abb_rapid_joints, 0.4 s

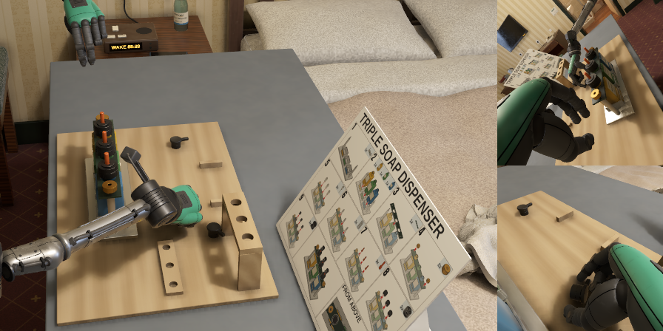R joints 96 47 -93 85 118 -39 6, 598 -73 27, -27 51 -82, 88 47 0, 23, tips 15 21 124, 15 73 125, 6 43 74, -10 40 66, -21 39 59. L joints 122 83 -95 101 140 -74 -64, 472 281 202, 13 -27 -96, -16 94 -28, 20, tips 15 -29 125, 24 -64 125, 6 -64 126, -10 -40 66, -21 -39 59. Torso joints 170. Base. Camera 483 -1174 902, 20 80 -56, 98 -22 4
T_ROB_R: MoveAbsJ [95.7,46.6,-93.5,85.1,117.9,-39.3,6.1], vmax, fine, tool0;
T_ROB_R: g_MoveTo 22.6;
T_ROB_R: Set_thumb [15.2,20.6,124.4];
T_ROB_R: Set_index [15.0,73.1,125.4];
T_ROB_R: Set_middle [6.1,43.3,74.3];
T_ROB_R: Set_ring [-9.8,40.3,65.6];
T_ROB_R: Set_little [-21.4,39.4,59.3];
T_ROB_L: MoveAbsJ [122.4,83.2,-95.1,101.2,140.1,-73.5,-63.7], vmax, fine, tool0;
T_ROB_L: g_MoveTo 20.3;
T_ROB_L: Set_thumb [15.1,-29.1,124.6];
T_ROB_L: Set_index [24.1,-64.4,125.3];
T_ROB_L: Set_middle [6.2,-64.4,125.8];
T_ROB_L: Set_ring [-10.0,-40.0,66.0];
T_ROB_L: Set_little [-21.1,-39.3,59.2];
Set_torso [170.2];
Set_base [0.0,0.0,0.0];

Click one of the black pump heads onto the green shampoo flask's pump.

T_ROB_R: g_MoveTo 13.2;
T_ROB_R: Set_thumb [15.3,27.4,124.4];
T_ROB_R: Set_index [15.0,66.1,125.5];
T_ROB_R: Set_middle [6.0,43.3,74.4];
T_ROB_R: Set_ring [-9.8,40.2,65.6];
T_ROB_R: Set_little [-21.2,39.5,59.4];
T_ROB_L: g_MoveTo 20.1;
T_ROB_L: Set_thumb [15.1,-28.9,124.6];
T_ROB_L: Set_middle [6.2,-64.3,125.8];
T_ROB_L: Set_ring [-10.0,-40.0,66.2];
T_ROB_L: Set_little [-21.6,-39.3,58.7];
Set_base [0.0,0.1,0.0];
